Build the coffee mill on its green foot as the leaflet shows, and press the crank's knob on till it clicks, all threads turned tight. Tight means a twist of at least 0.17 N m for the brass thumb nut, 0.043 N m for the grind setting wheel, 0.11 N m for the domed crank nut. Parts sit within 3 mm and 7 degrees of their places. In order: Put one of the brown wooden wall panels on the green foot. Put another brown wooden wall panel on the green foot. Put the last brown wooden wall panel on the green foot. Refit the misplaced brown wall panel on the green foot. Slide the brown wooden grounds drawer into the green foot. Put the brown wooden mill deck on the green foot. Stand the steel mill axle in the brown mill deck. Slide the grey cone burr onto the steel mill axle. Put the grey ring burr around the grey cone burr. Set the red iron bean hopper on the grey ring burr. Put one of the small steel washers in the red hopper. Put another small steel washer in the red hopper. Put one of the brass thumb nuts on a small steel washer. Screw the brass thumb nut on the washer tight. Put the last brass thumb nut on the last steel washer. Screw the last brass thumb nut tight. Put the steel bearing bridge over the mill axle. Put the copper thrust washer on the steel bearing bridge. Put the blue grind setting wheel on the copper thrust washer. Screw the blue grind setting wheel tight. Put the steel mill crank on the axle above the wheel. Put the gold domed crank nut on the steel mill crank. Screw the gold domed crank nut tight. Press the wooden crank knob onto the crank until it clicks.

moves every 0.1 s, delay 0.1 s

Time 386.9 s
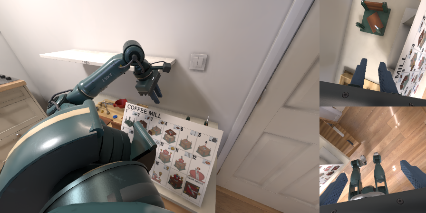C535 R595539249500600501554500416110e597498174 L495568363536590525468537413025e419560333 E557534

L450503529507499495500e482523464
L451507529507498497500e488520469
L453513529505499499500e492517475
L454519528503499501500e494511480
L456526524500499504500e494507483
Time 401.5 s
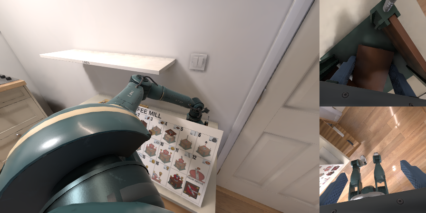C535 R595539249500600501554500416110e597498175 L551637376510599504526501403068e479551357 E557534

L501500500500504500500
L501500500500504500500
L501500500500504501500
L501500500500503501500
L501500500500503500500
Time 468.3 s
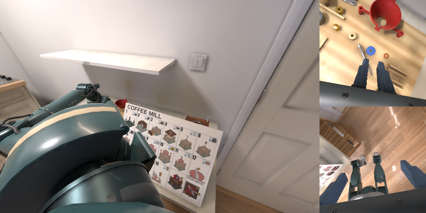C535 R595539249500600501554500416110e597498174 L414615405508587548600495494018e402565304 E557534

L498524504509475503500
L497523503508475503500e505510505
L497522503507477504500e504502511
L498517502505482503500e504498513
L499511501504487502500e504501510
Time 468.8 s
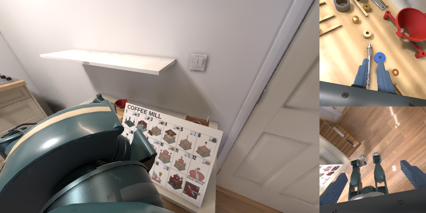C535 R595539249500600500554500416110e597498175 L413627407477578558593499538018e404570305 E557534

L499506500502492501500
L499502500
hold
hold
L499505500500500501500
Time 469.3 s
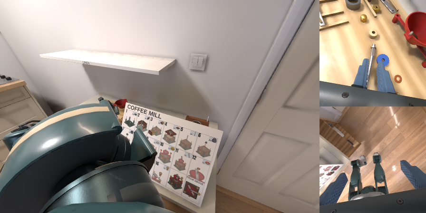C535 R595539249500600501554500416110e597498175 L412630407468575558587499549018e405570307 E557534

L499510500500500502500
L500513501
L500514501
L500512500
L500509499
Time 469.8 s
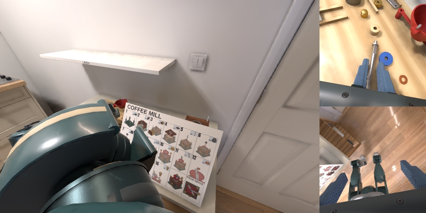C535 R595539249500600501554500416110e597498174 L412636408467575557587501549018e406572308 E557534

L500505500
hold
hold
L500501500499500500482
hold
hold
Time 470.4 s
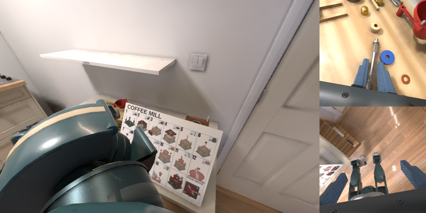C535 R595539249500600501554500416110e597498175 L412638408467575557587501549018e407573309 E557534

hold
hold
hold
L500492500
L500485500
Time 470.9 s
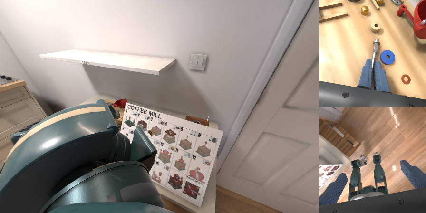C535 R595539249500600501554500416110e597498175 L412637407467575557587502549007e407572309 E557534

L500487500
hold
hold
hold
L511493502498504500500
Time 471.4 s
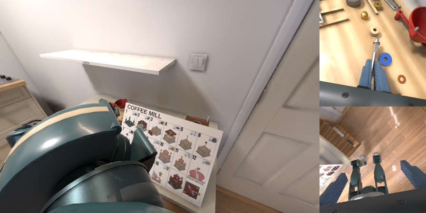C535 R595539249500600500554500416110e597498174 L412633407467575557587501549007e406570308 E557534

L524487504496509499500
L533486505492517498500e501486513
L535489505488523498500e502484515
L536491505487526499500e503483516
L534493504488526500500e505484518
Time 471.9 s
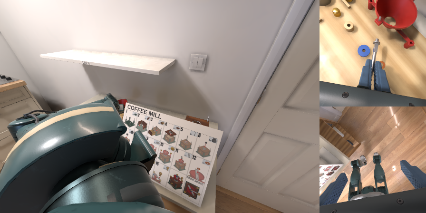C535 R595539249500600501554500416110e597498175 L426628410484584552597504523007e406565313 E557534

L532494503488527500500e507487518
L531494501489528500500e509491519
L530495500490528501500e509493516
L529495499491529501500e510494516
L529495498493530500500e511496517
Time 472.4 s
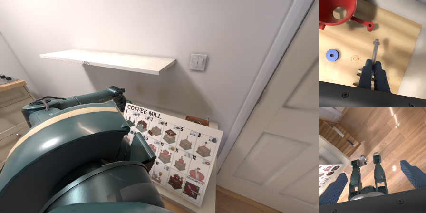C535 R595539249500600501554500416110e597498175 L443625411507593536596504471007e410558323 E557534

L529496496494530500500e510496514
L529496493495530500500e510497513
L530496492496530499500e511497514
L530496490497530499500e510497512
L530497488499530499500e509497511
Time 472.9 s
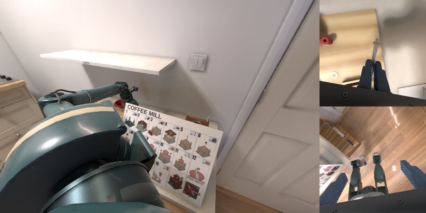C535 R595539249500600501554500416110e597498174 L459623408523596517566497425007e415556331 E557534

L530497485499530500500e509497510
L531498483500530501500
L533498479501530502500
L533499475501529504500
L534499471502528506500
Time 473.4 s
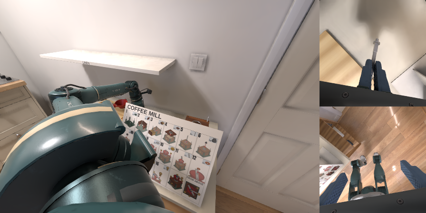C535 R595539249500600500554500416110e597498174 L476621399527596502516498401007e420554336 E557534

L535500469504527509500
L536500466506525512500
L537500465507524514500
L536498466509522517500
L535494469511519519500
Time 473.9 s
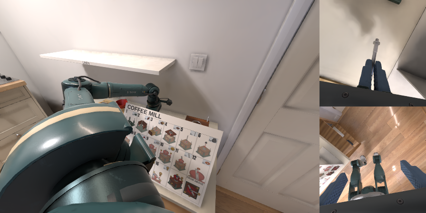C535 R595539249500600500554500416110e597498175 L496621382506600503468505405007e428548343 E557534

L533490476512516519500
L531485484513513519500
L530477495515511519500
L531469504516509519500e563479514
L533465512516506519500e566476508
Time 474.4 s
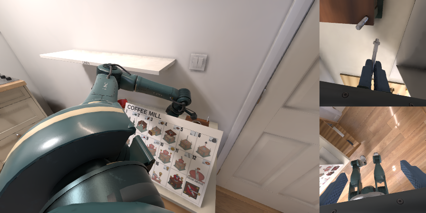C535 R595539249500600500554500416110e597498174 L513612374474592530441510420007e453540355 E557534

L536464514515504519500
L541467510513505517500
L546473504510506515500
L548482498508506513500e566489483
L548488494506506511500
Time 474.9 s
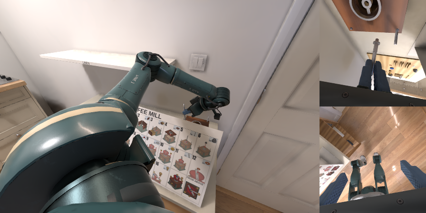C535 R595539249500600500554500416110e597498174 L535595378452570553431507428007e488530355 E557534

L540496493505505509500
L528504494503504506500
L516510497501503503500
L507512499
L502509500
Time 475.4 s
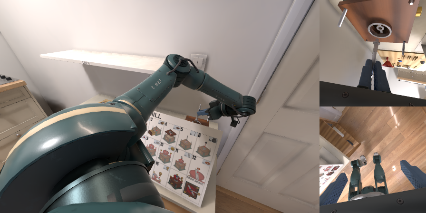C535 R595539249500600500554500416110e597498175 L551596375448561560426502433007e511531346 E557534

hold
hold
hold
L499506499499499501500
L499513499498498501500
L500515499498498501500
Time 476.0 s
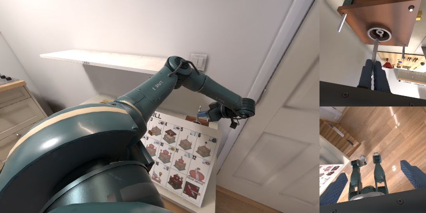C535 R595539249500600501554500416110e597498175 L551598375447561559426502433007e512533346 E557534

L500511500
L500506500
hold
hold
hold
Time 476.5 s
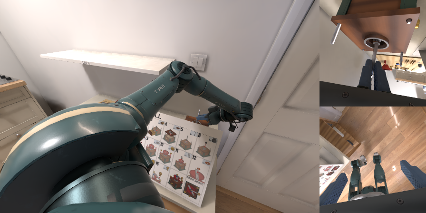C535 R595539249500600501554500416110e597498174 L551603375446561557427500431007e514536346 E557534

L500502500
L500504500500500500510
hold
hold
hold
hold
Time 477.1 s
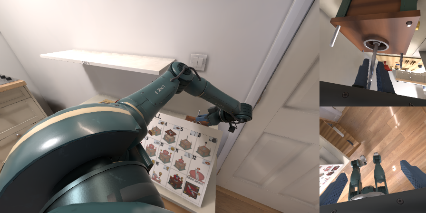C535 R595539249500600501554500416110e597498174 L551604375446561557427500431017e514537346 E557534

hold
hold
L501499499
L505494494
L509488489
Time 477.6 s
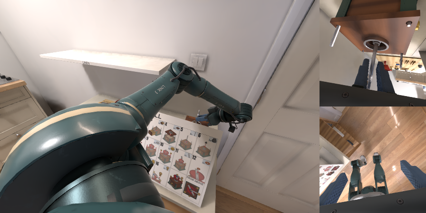C535 R595539249500600500554500416110e597498174 L551604375446561557427500431017e514537345 E557534

L508488487498498498500
L503491488496495496524
L494493488492490492500
L489492485489486488500
L486490484487483485500
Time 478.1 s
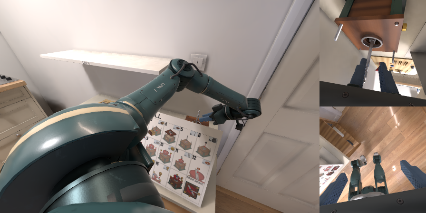C535 R595539249500600501554500416110e597498175 L553599369446568549433500426031e513534346 E557534

L485489483486481483500
L484487483487480481500
L484486484488479481500
L484486485490478481500
L484485487491478481500
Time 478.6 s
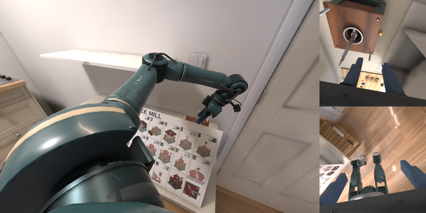C535 R595539249500600501554500416110e597498174 L545593360462591514462498408041e492531354 E557534

L483484488493478480500
L482483490494478480500
L480481492496478481500
L478480494497477481500
L475480497498476482500
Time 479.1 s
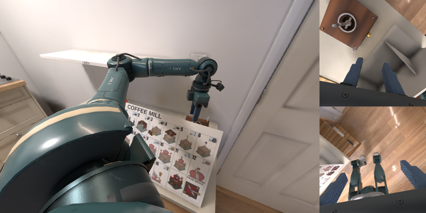C535 R595539249500600501554500416110e597498174 L536584354497600494501494400041e462534356 E557534

L471480501500475483500
L467479505501474485500
L464479508501473486500
L460481511502473488500
L456483514503473490500e462532470
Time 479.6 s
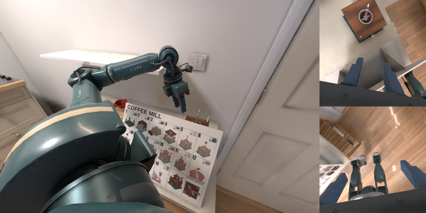C535 R595539249500600501554500416110e597498174 L519573355530595502544488411041e432544346 E557534

L452486518503472492500e468532469
L450490521502471494500e472529469
L448494524502471496500e477523470
L448498525502471497500e482520472
L448504526501470499500e482511472
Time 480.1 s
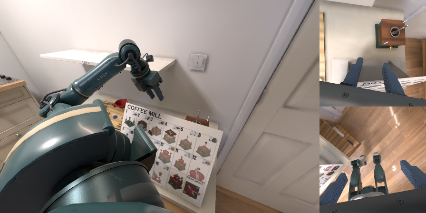C535 R595539249500600501554500416110e597498175 L493566364537589525581482444041e415559329 E557534

L448508526500470500500e483503473
L449511525500470501500
L450515524500470501500
L452519522499470501500
L455522519498470501500e494503486
